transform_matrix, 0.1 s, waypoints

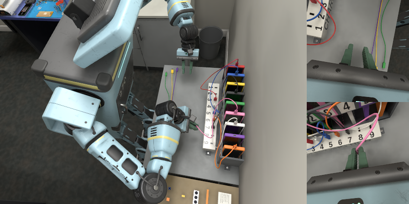R 404 -95 97, 58 4 -82, 0 -100 -5, 6. L 326 220 100, 1 -52 -85, -100 0 -1, 26. Base. Camera 425 -454 1025, -23 44 -87, 97 20 -16
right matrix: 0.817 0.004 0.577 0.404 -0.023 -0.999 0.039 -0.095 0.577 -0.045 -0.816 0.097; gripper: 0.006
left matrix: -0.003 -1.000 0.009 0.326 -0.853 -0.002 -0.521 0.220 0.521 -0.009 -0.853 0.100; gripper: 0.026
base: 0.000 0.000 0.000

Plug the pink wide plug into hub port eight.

right matrix: 0.816 0.001 0.577 0.427 -0.014 -1.000 0.022 -0.105 0.577 -0.027 -0.816 0.082; gripper: 0.000
left matrix: 0.001 -1.000 0.001 0.307 -0.924 -0.001 -0.382 0.266 0.382 0.000 -0.924 0.094
